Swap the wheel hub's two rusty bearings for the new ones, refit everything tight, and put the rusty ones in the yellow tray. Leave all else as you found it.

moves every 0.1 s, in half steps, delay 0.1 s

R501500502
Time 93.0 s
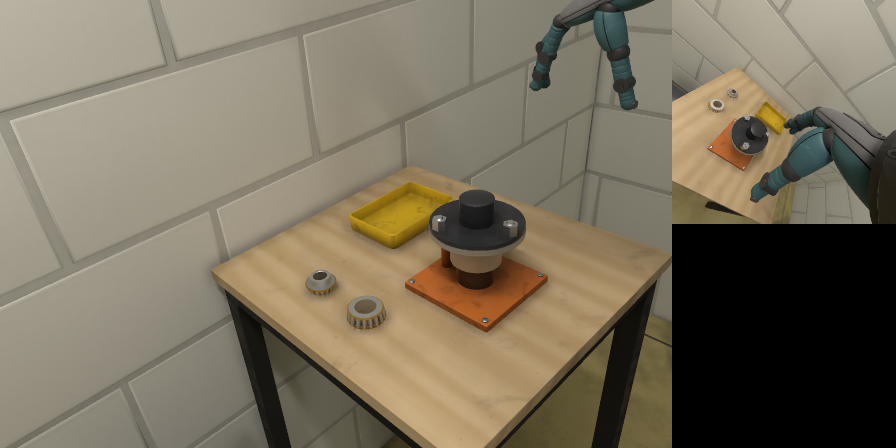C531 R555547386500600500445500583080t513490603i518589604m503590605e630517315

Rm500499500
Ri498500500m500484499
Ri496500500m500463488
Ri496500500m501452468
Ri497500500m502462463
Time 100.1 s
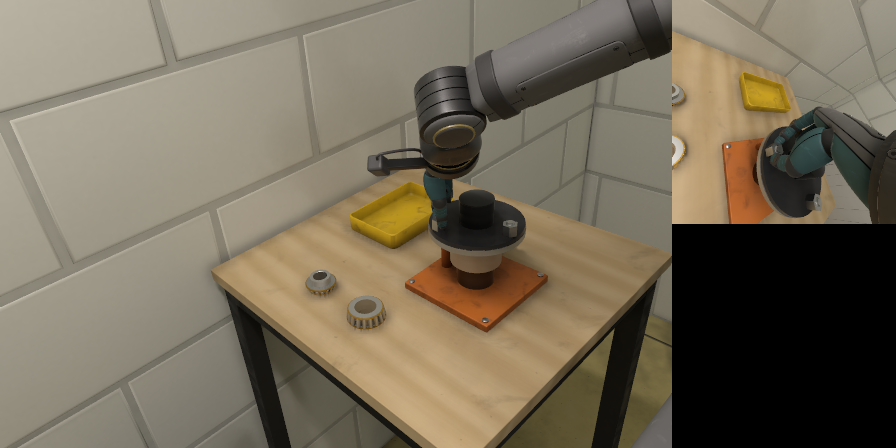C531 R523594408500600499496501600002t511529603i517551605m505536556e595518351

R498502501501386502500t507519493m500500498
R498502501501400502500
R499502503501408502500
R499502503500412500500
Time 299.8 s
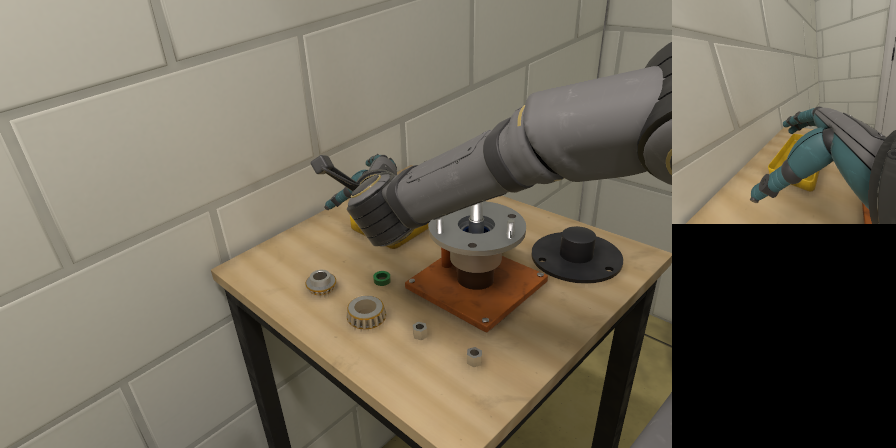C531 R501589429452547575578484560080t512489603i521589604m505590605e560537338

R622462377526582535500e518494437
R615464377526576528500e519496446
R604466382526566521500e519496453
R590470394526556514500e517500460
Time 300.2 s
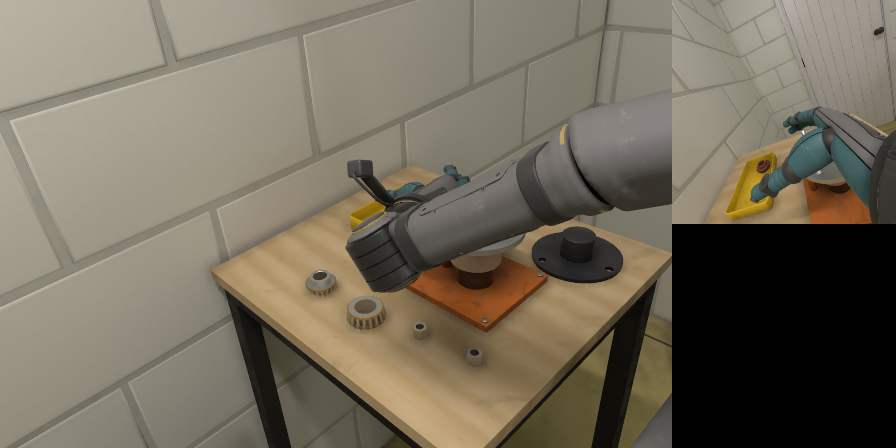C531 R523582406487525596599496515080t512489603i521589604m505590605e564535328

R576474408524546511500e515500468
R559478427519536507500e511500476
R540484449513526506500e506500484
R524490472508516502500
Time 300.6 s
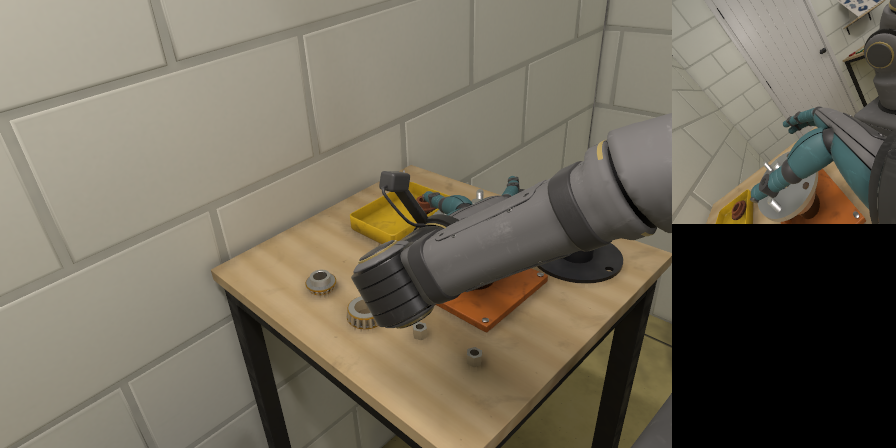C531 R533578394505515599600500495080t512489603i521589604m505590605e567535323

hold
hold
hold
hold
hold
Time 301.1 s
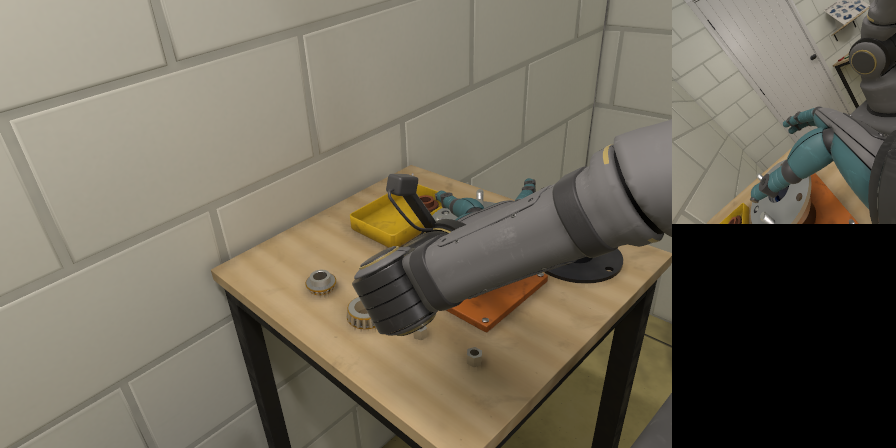C531 R534578393508514599600500492080t512489603i521589604m505590605e567535323

R501498504
hold
hold
R501500504
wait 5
R501520502
R501544502
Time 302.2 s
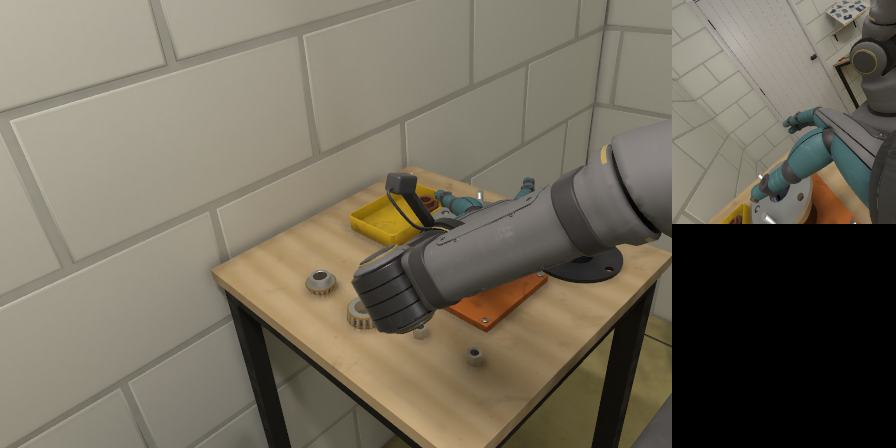C531 R534578393507514599600500492080t512489603i521589604m505590605e566535323

R501576502
R501598502
R502614503
R502616503e452566489
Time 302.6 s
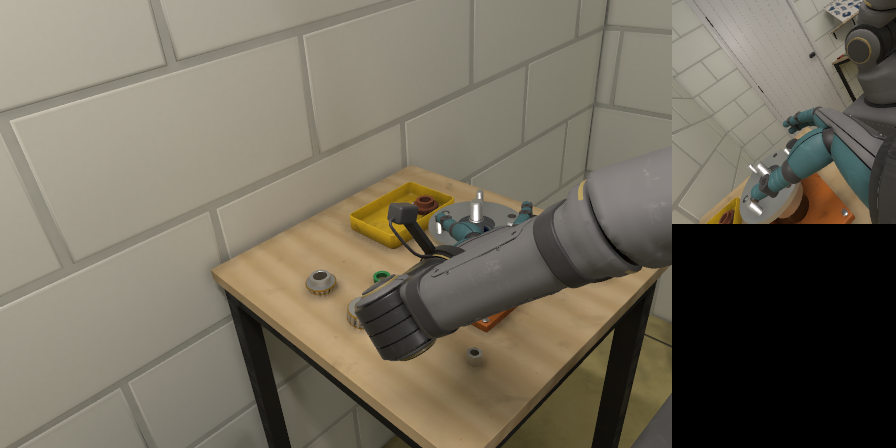C531 R534590393508513599600500492080t512489603i521589604m505590605e560542321

R503600508e460560493
R503574515e470546498
R504544538e477528513
R505520562e481518522
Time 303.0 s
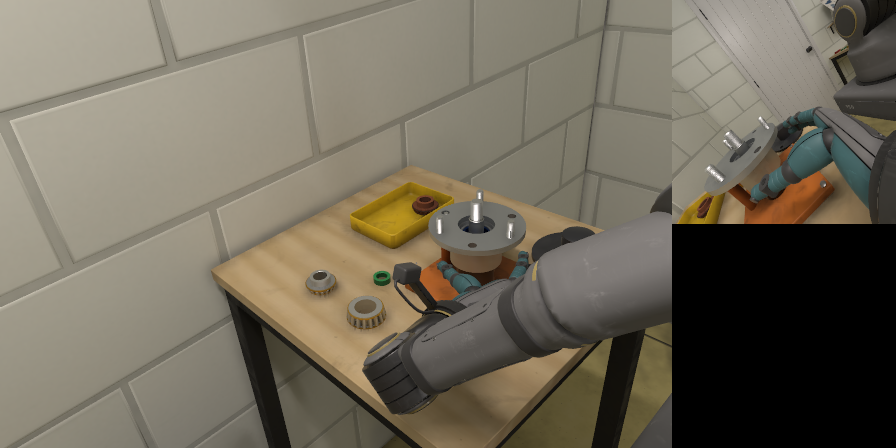C531 R534607395508513599600500492080t512489603i521589604m505590605e554551321

R506506578e481512529
R506500578
R506498566
R504498550t500507502i499493502m500497500
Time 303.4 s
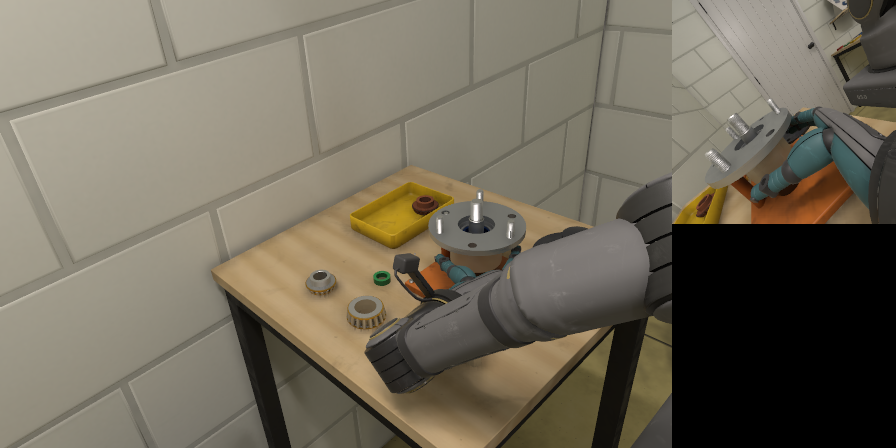C531 R535608407508514599600500492080t512489603i521589604m505590605e551553326

R504498531t500513502i499487502m500492500
Rt500516501i500484501m500488500
Rm500488500
Rt500503500i500504500m500488500
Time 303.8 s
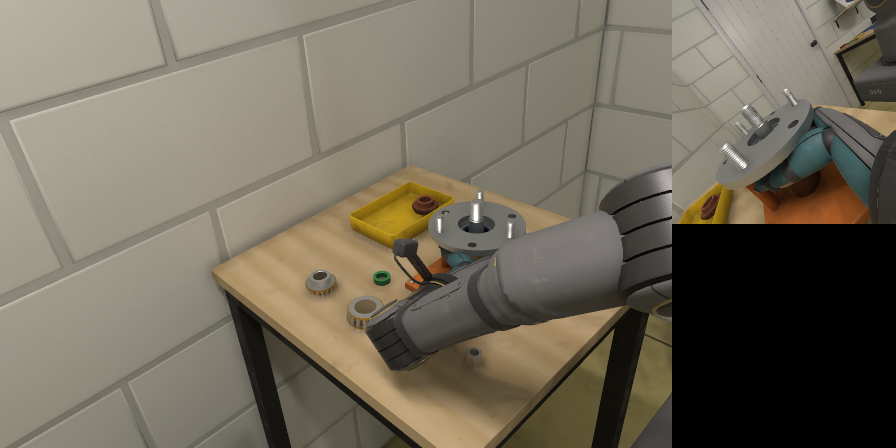C531 R536608411508513599600500492065t512501605i520578605m505579605e550554328

Rt501501500i500499500m501500500
Rt501517501i499490501m500494500
Rt502534497i499481500m500486499
Rt503544492i499477499m499479497
Rt503542491
hold
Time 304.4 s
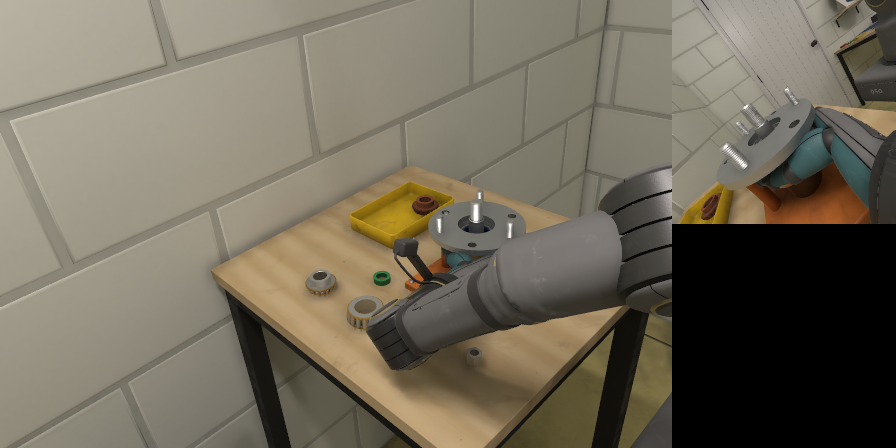C531 R536608411507513599600500492062t512503605i521578605m506578605e550554328

Rm500479496
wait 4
R502498499
hold
hold
R503480501
R503460501
R503438501
R503430501
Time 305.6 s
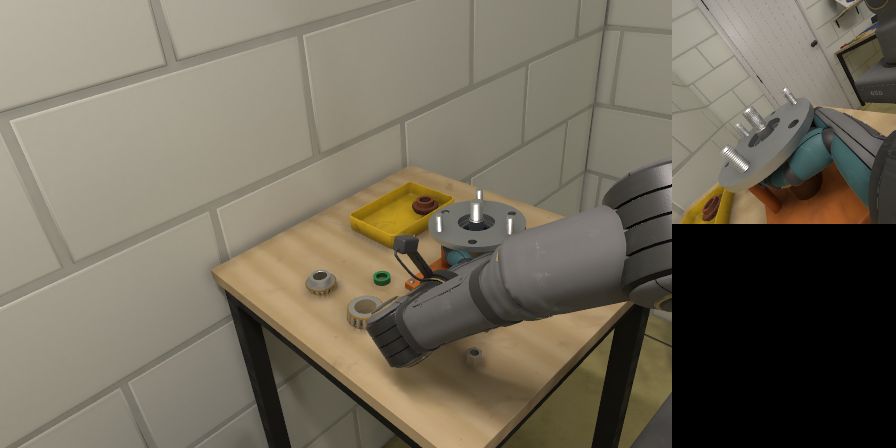C531 R536603411507514599600500493062t510504605i520578605m505579605e552550327

R503424501
R501424502e528462496
R501424502t507541491i498477498
R501426502
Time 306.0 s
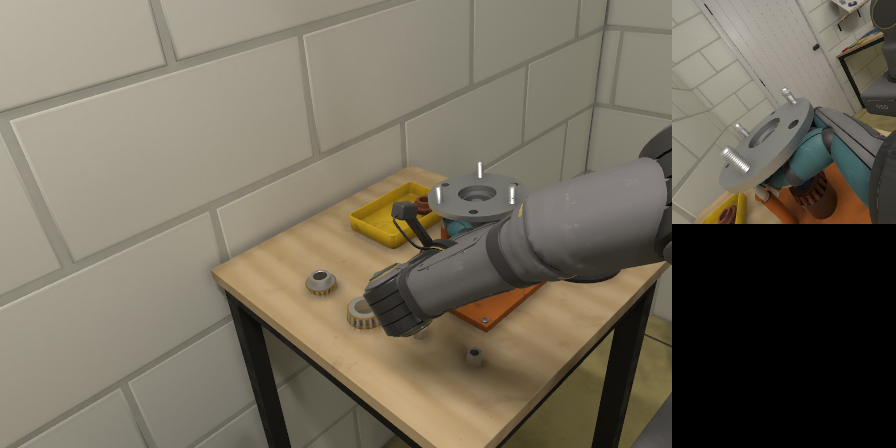C531 R536593411508514599600500492062t510504605i520578605m505579605e557543327

R506428501
R515434504500502500500
R539458512500504500500
R568488522502506499500
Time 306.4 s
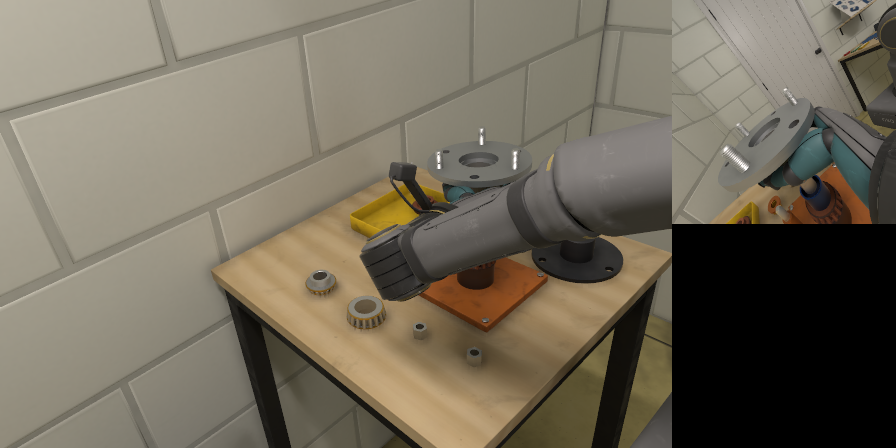C531 R538581411508514599600500492062t511503605i520577605m505578605e562537328

R599526530502506499500e518482502
R620554535502506499500t507541491m499479497e509492503
R633574536500508500500e496504505
R633584536500508500500
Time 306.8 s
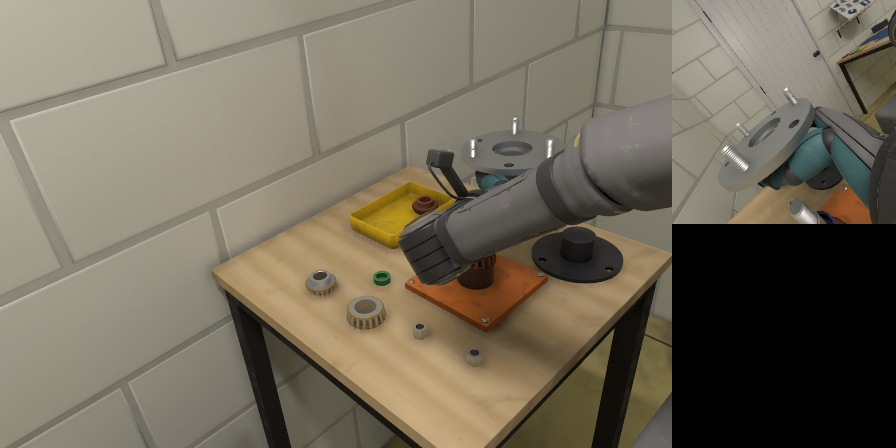C531 R556587417512513598599499488062t513503605i520577605m504578605e564535328

R618584532500508500500
R599578525500506500500
R567568518500506500500
R541554511
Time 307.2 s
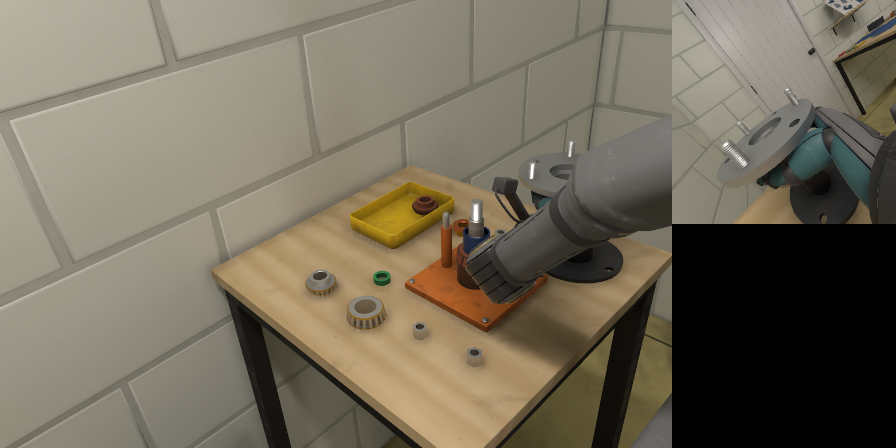C531 R572599421515512598599499485062t513503605i519578605m504578605e559540331

R519534507
R508516502498502501500
Rt503541491i499477499
hold
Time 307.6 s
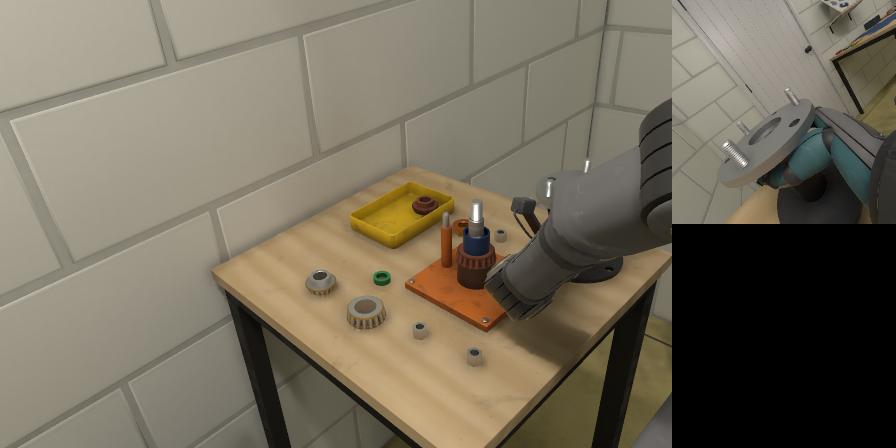C531 R575605422516512598599499484062t513503605i519578605m504578605e556543332

hold
hold
hold
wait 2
R501516502502500499500
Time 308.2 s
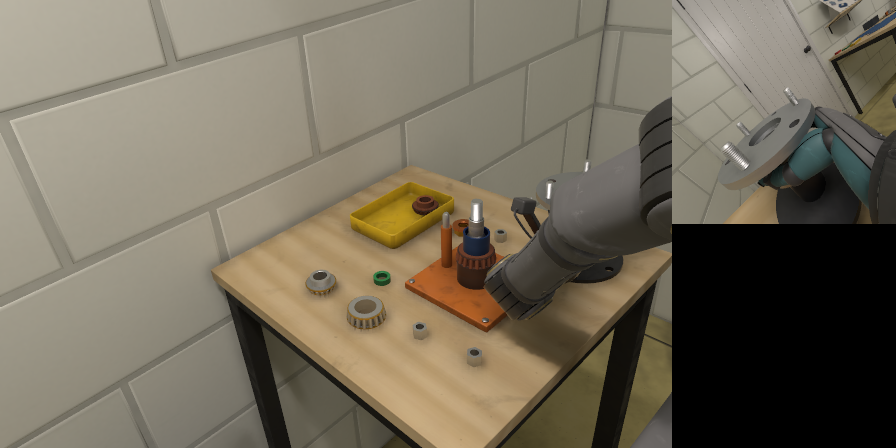C531 R575606422517513598599499483062t512504605i519578605m504578605e556543332

R500534500503500498500
R500542500
R500538500502500499500t503531496i500483500m501484498
R503524501t501511500i500494501m500494500
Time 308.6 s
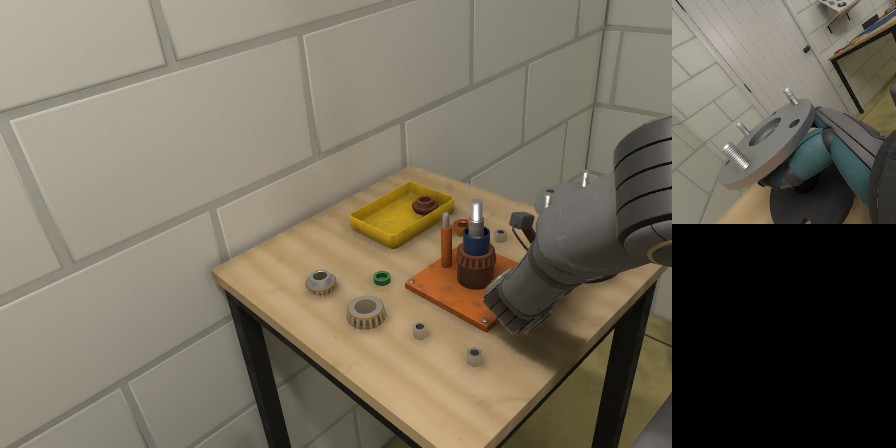C531 R575611422517511598599498483062t511503605i519578605m504578605e552549332

Rt500499500i500501500m500501500
R501502502t501499500i500501500
Rt501499500i500502500m500502500
Rt500499500i500502500m500502500
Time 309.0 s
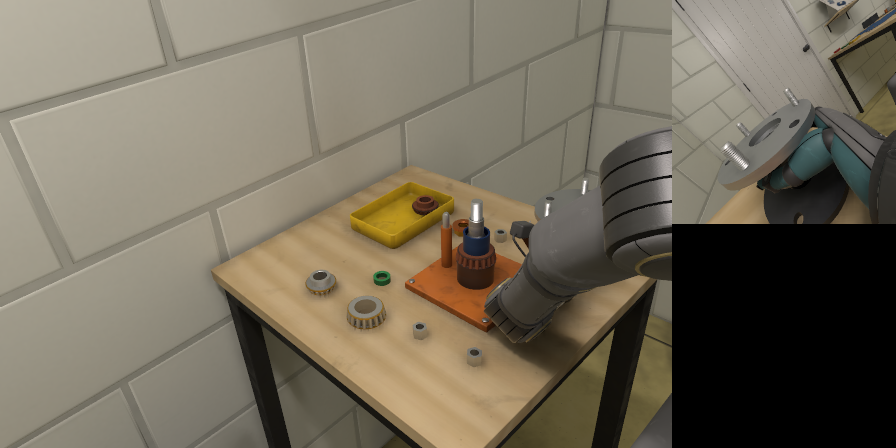C531 R575613422517511598599498483068t511500604i519581605m504580605e551550333

Rt500494500i500505500m500506500
Rt501488498i500507500m501509500
R501500502500500500500t502486497i500507499
Rt502489496i501504499
Rt502493497
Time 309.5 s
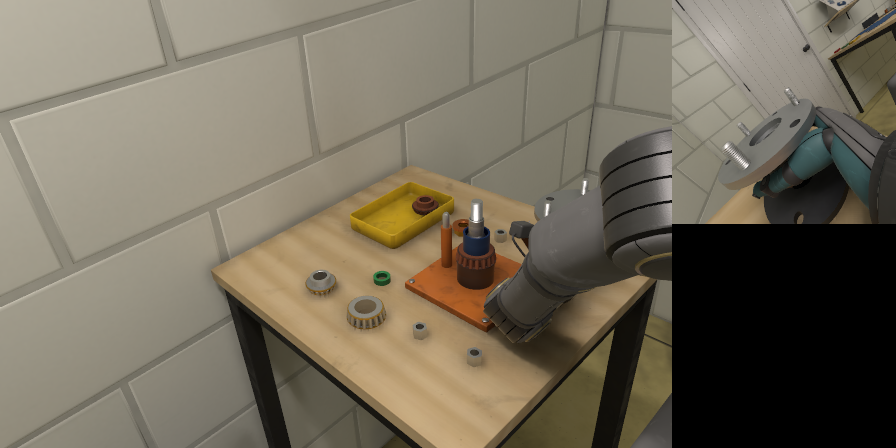C531 R575613422517510598599498483080t513487602i519588604m505589605e551550333

Rt501497498
Rt501501501
Rt499504502
Rt499505503
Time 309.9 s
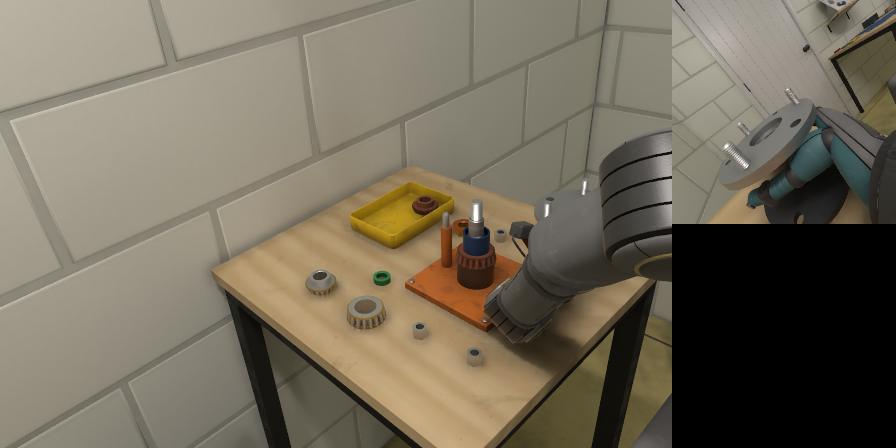C531 R575613422517510598599498483080t514485601i520589604m505590605e551550333

hold
Rt500503501
R501498502t500503501
hold
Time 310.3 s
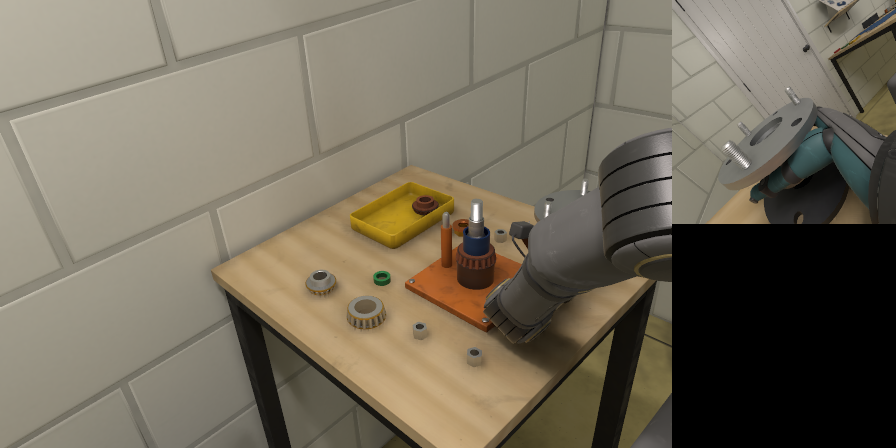C531 R575613422517510598599498483080t513491604i520589604m505590605e551550333

R500498493
R497500473e508494480
R491500451e515488468
R488500428t500499500
R486496418498498501500t500508501i500491501m500495500
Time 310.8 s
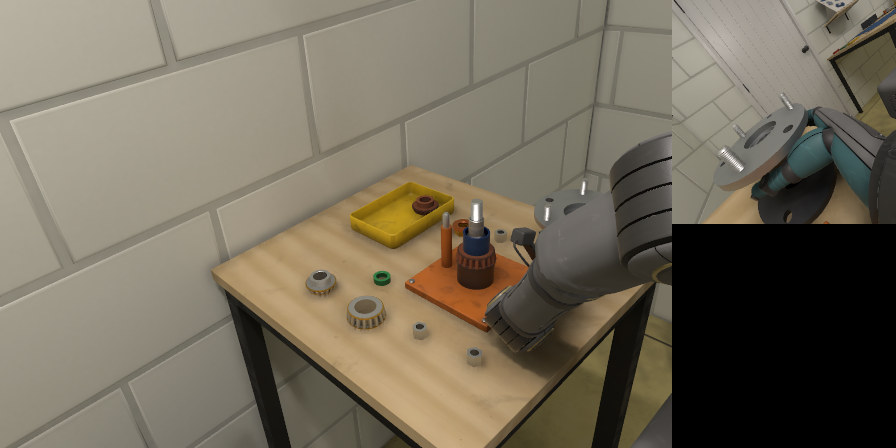C531 R574613415517510598599498484080t513491604i520589604m505590605e553549328

R486494418496498501500t500514501i500486501m500489500
R481474428487494502500t500512501i500485501m500488500
R472444447476488504500t500509500i500489500m500488500
R457412468465482504500t500504499i500495500m500490500
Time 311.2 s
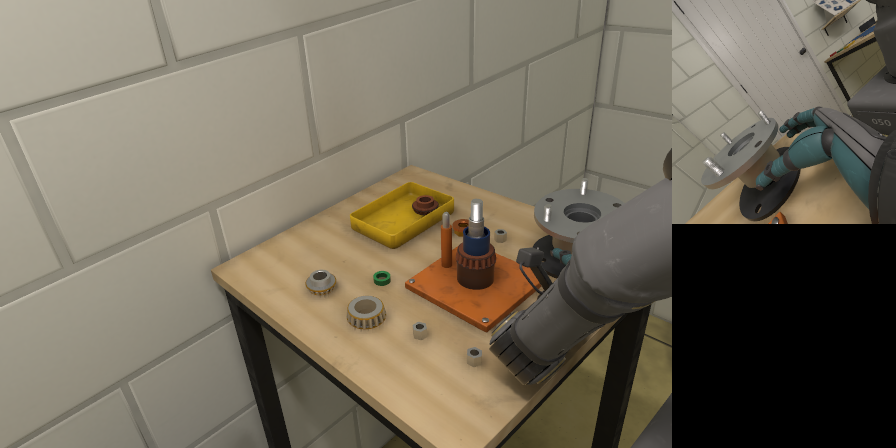C531 R570608401511519597599499489057t513505606i520572605m505576605e562539324

R440388492457478504500t500502498i500497500m500495500
R422382513449474503500t500496499m500499500
R405388530445472501500t500503500i500496500m500496500
R394412542440468497500t500503500i500499500m500498500
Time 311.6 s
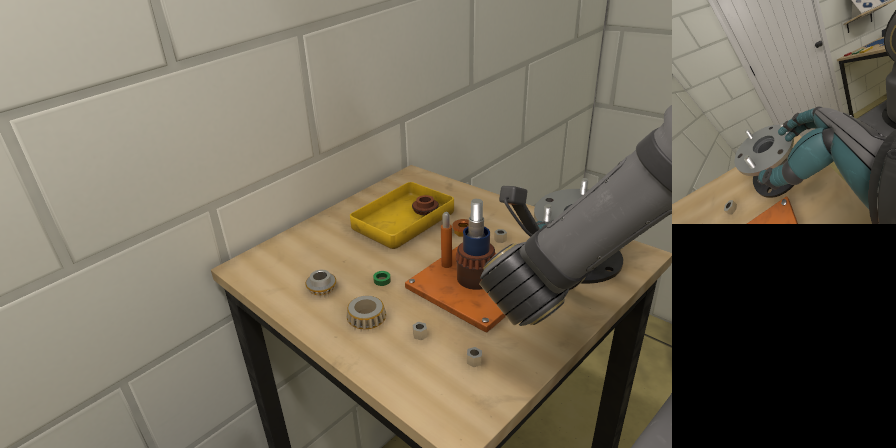C531 R558592401499543590600499501055t513504605i520570605m505572605e585521336

R388444548439468495500t500507500i500498500m500497500
R395484548440466492500t500501500i500502500m501500500
R412526542444468492500t500501500
R435556532453472491500t500499500m500501500e442522493
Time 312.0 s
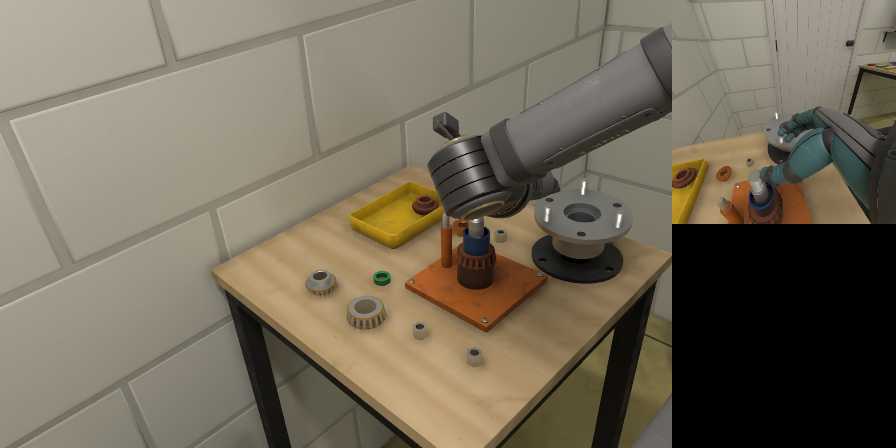C531 R539589408486574565598499521049t513508605i520570605m506570605e585521339

R461570521467480493500e448522491
R483568511481488496500e458520492
R496560505
R499548503t500505500i500495500m500495500
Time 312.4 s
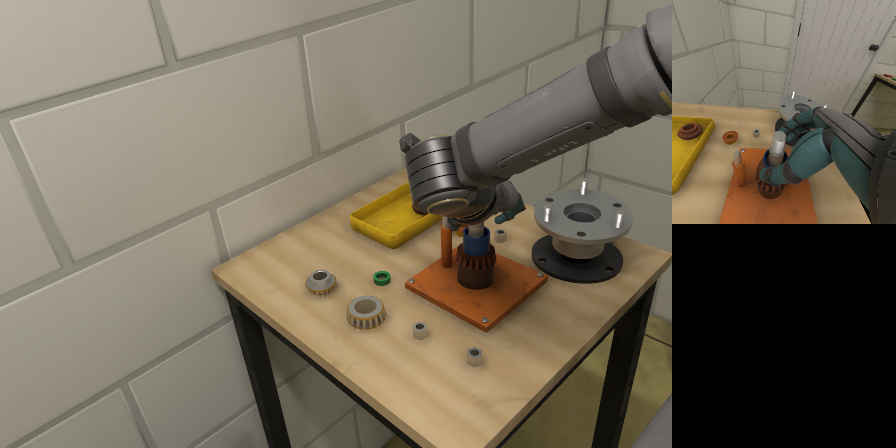C531 R536600410484582555596500528050t513508605i520571605m505571605e577525338

Rt500510500i500489500m500489500
Rt500511500i500488500m500488500
Rt500511500i500489500m500489500
R501500502t500504500i499500500m500500499
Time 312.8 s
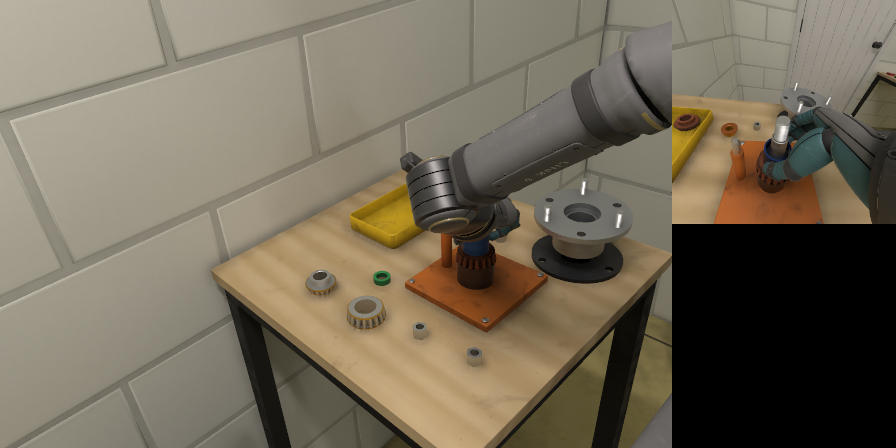C531 R536603410484582555596500528032t513517605i520561606m505561606e575526338

Rt500502499i499498499m500498499
Rt501509498i499495499m500495498
Rt501514496i499491498m500491497
Rt501515496i499491498m500491497
Rt501516496i499490498m500490497
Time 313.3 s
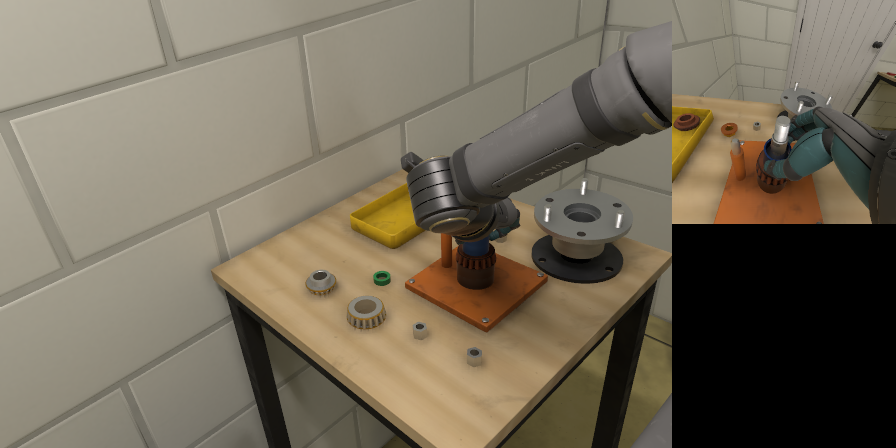C531 R536603410484582555596500528030t513518604i520560605m506561605e575526338

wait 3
R498500501
hold
hold
R498480501
R498460501
R498436501
R500426500
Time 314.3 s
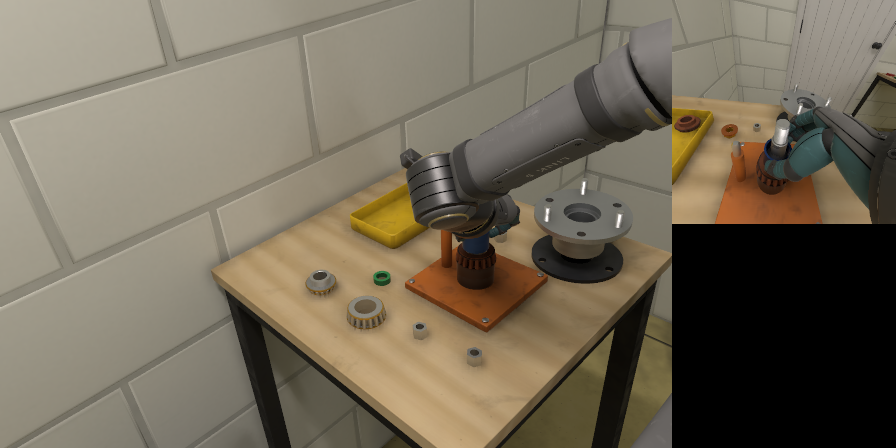C531 R536598410484582555596500528030t512518604i520560605m506561605e577524339

R501422502
R501422502
R493426500
R483436497
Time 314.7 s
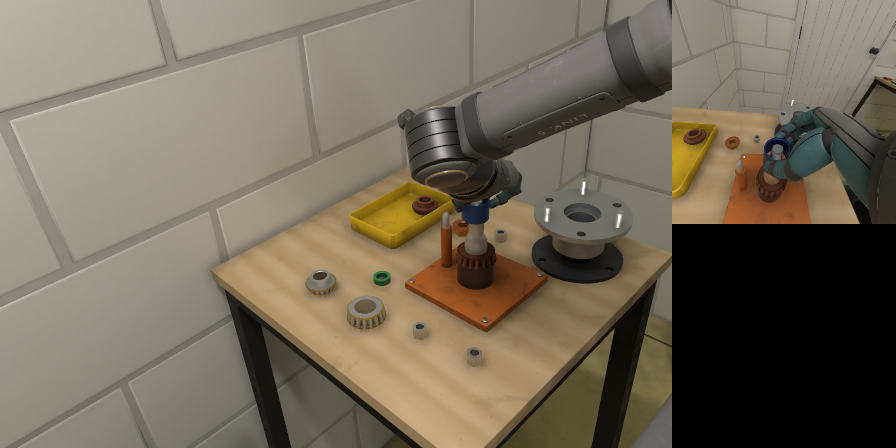C531 R536587410484582555596500528030t512518604i520560605m506560605e584522341

R456466488
R429500480e435530474
R396540471
R378566466e388568483
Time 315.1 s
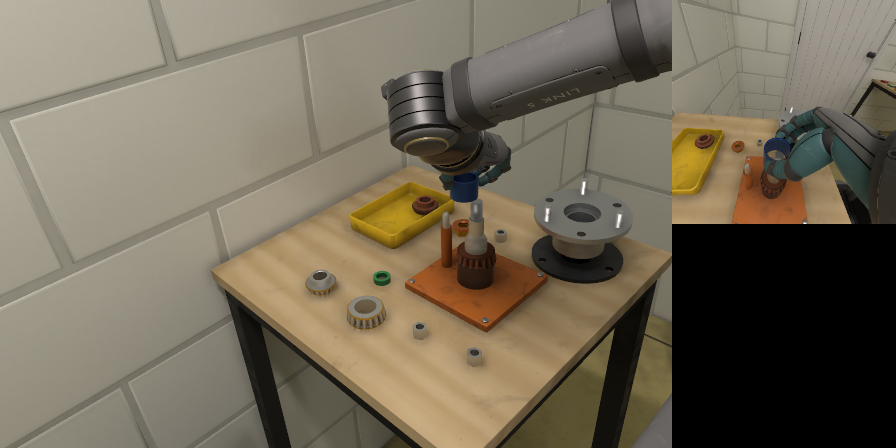C531 R525583407484582555596500528030t512518604i520560605m506560605e576525338

R370586464500500500500e390580511
R373596465e399586536
R387596467e411586547
R407588473499502503500e428582548
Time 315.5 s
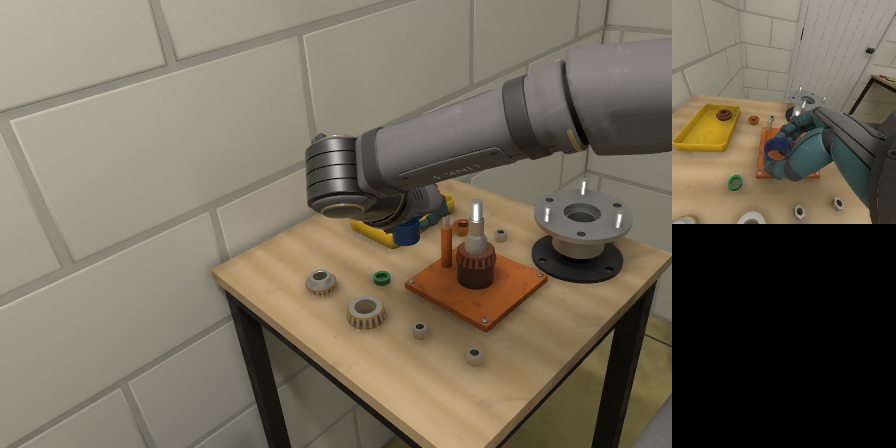C531 R504598401485582556596499528030t512518604i520560605m506560605e558539341

R437572482e449564539
R463558491
R483536497
hold
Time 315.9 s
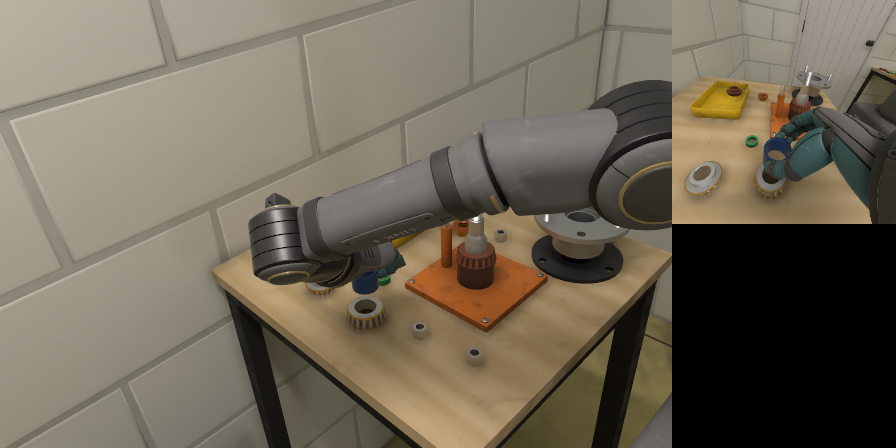C531 R495608398485582556596500527030t512518604i520560605m506560605e551549346

hold
hold
hold
hold
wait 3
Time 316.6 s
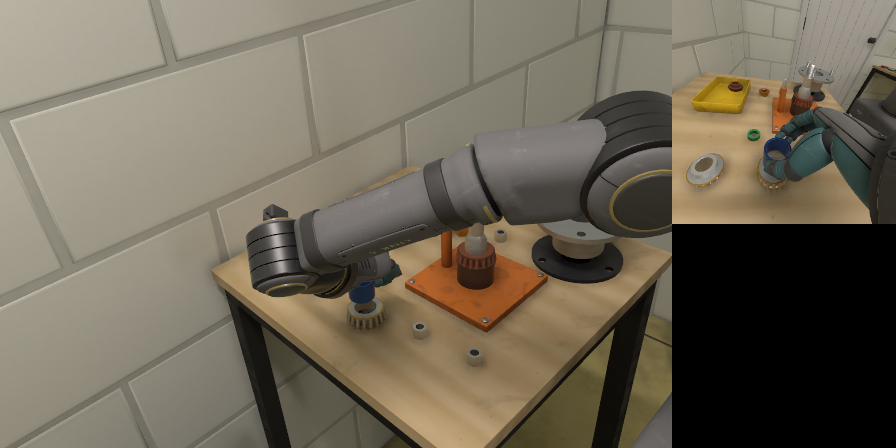C531 R495609398484582556596500527030t512518604i520560605m506560605e551549346

R504510502497500499500
R505522504496500498500
R505530504e496510515
R502528503t502512498i499493499m499494499e496510515
Rt501504500i500498500m500498500
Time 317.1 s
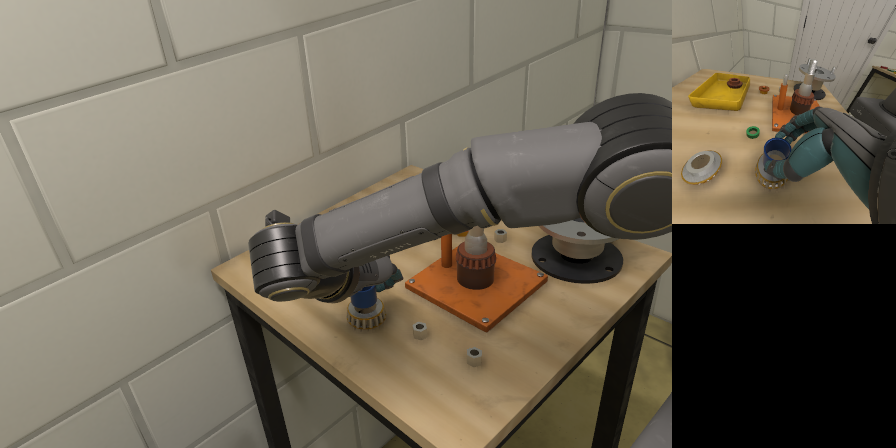C531 R496613398485583554596499527030t512518604i520560605m506560605e550550348

Rt500499500i500501500m500501500
Ri500501500
Rt500499500i500502500m500502500
Rt500498500i500503500m500503500
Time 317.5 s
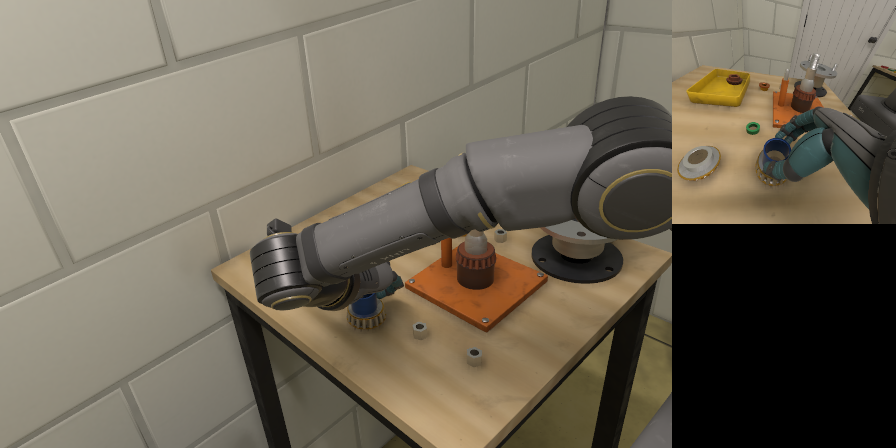C531 R496614398485583554596499527034t513515605i520561606m505562605e550550348

Rt500495500i500507500m500506500
Rt500493500i500508500m500507500
R501500502t500495500i500506500
hold
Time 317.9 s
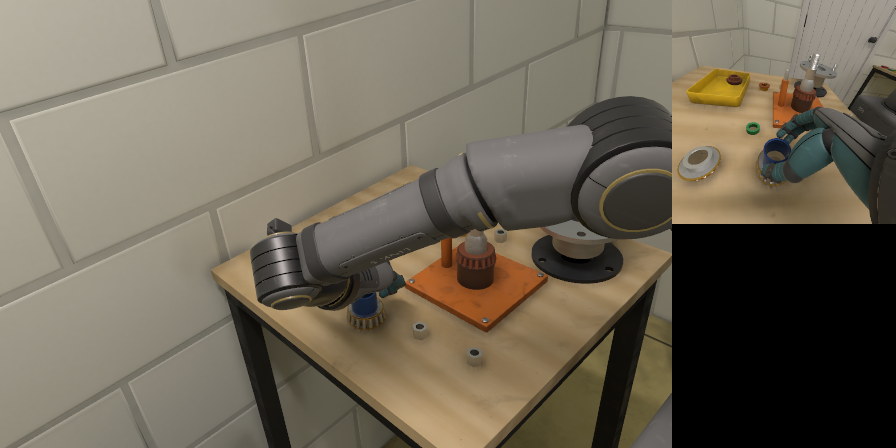C531 R496614398485583554596499527046t513510605i520569606m505569605e550550348

hold
hold
R503478501
R504452502t500498500i500502500m500502500
R511414505500494500500t500492500i500508500m500508500
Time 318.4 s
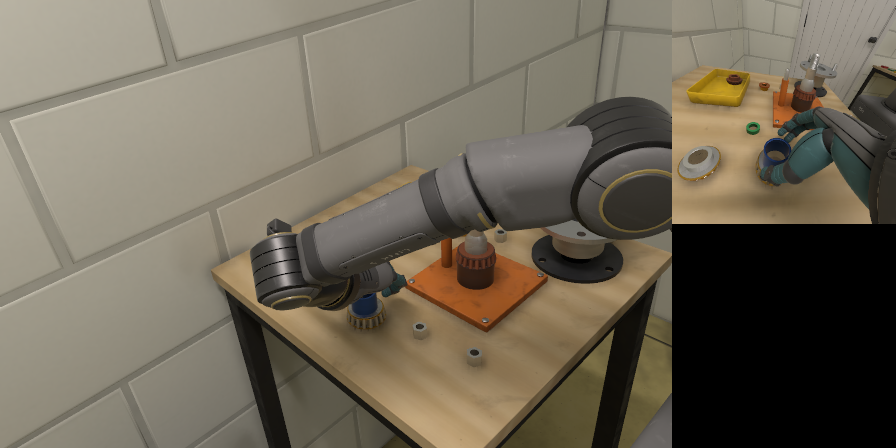C531 R496612398485583554596499527048t513509605i520570606m505570605e550549348

R520388508500488500500t500488500i500512500m500512500
R539368512500482500500
R560360518500480500500
R584366525501476502500
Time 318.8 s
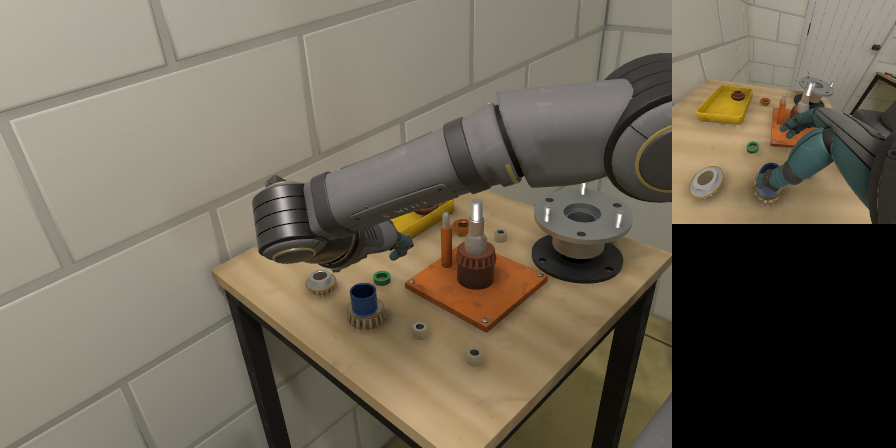C531 R499595399481583553594500534070t512498605i520581606m505581606e561536348

R605384531501474502500
R620424535501472502500
R627468538502472499500
R621528537502472499500
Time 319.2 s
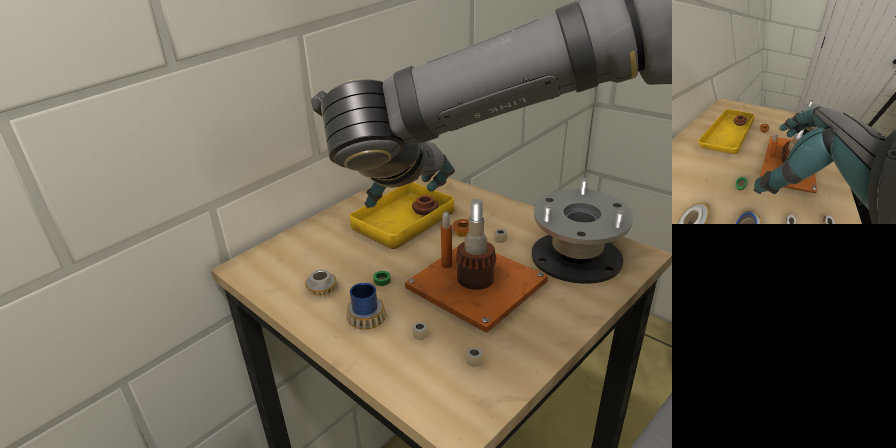C531 R519577405471582550587500550072t512497605i520582606m505582605e584521347

R607578534500474500500
R583616524500476500500
R560630518499480498500
R536620510499486498500
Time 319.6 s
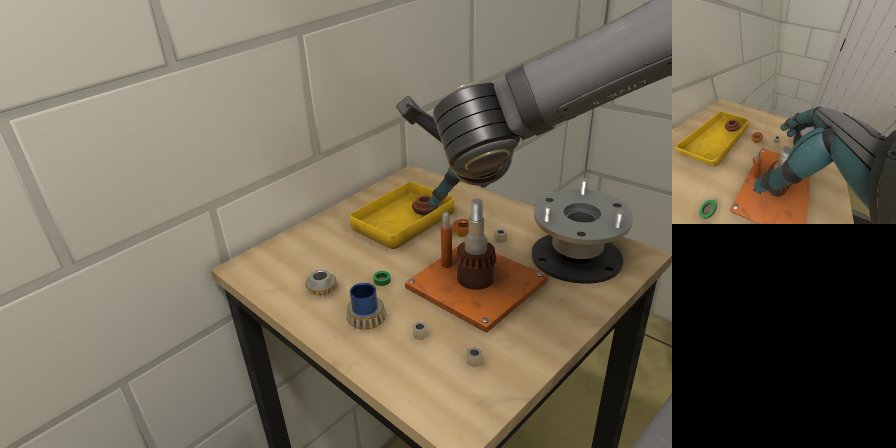C531 R534592410464582546579500562072t512497605i520582606m505582605e596518347

R518602505499490498500
R508580502
R504562502t500502500i500499500m500498500
R503540501t500508500i500493500m500492500
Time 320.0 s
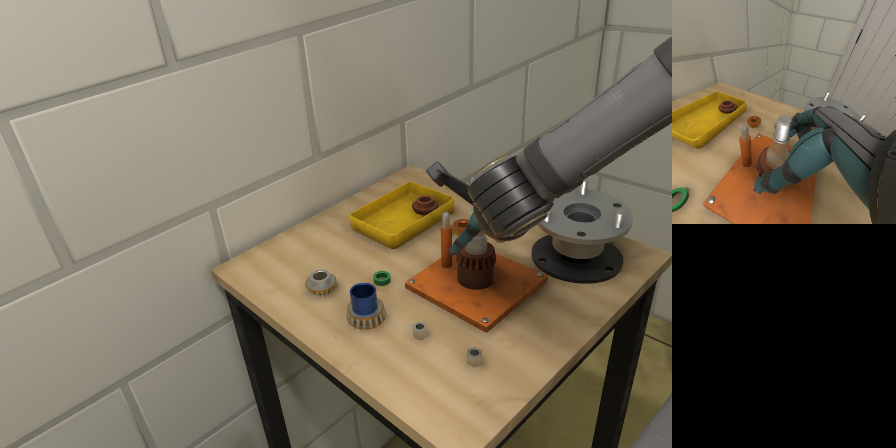C531 R536607410463582544576499565072t512497605i520582606m505581605e590520348

Rt500511500i500490500m500488500
Rt500511500i500490500m500488500
Rt500510500i500490500m500489500
Rt500505500i500494500m500499500
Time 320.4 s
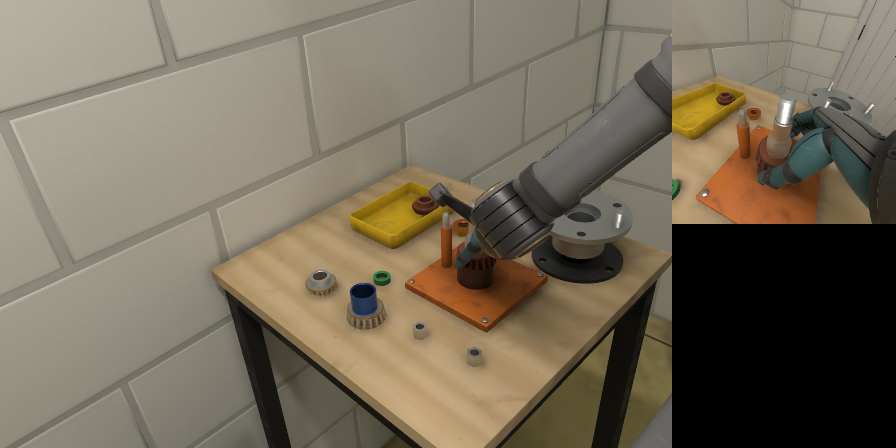C531 R536610410463582544576499565051t513507605i520572606m505571606e588520348

Ri500501500m500498499
Rt501512499i499498500m500494498
Rt501520497i499494499m500489497
Ri499492499
Rt501522496i499489498m499485497
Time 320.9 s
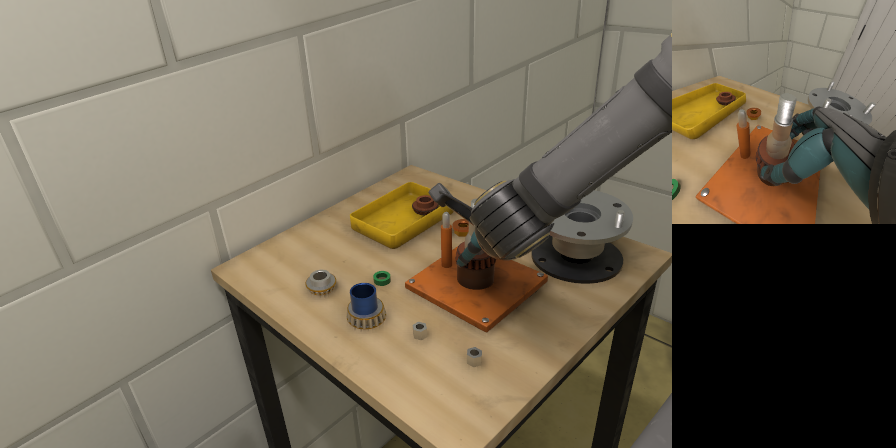C531 R536610410463582544576499565046t513511605i520569605m505570605e588520348

hold
hold
R501478502
R499456503
R499432503
